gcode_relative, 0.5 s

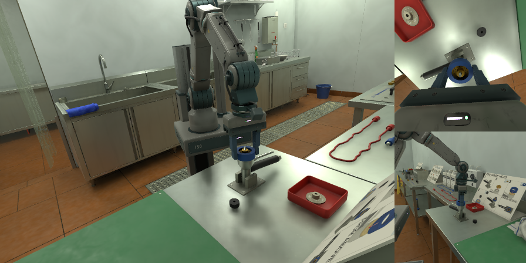R 548 -9 893, 0 -1 -100, 0 -100 1, 57. Base. Camera 1093 -266 1205, -91 20 -36, 26 96 -11

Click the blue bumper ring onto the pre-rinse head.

G91 G1 X-0.4 Y0.3 Z-13.1 A0.0 B0.0 C0.0 S47.4
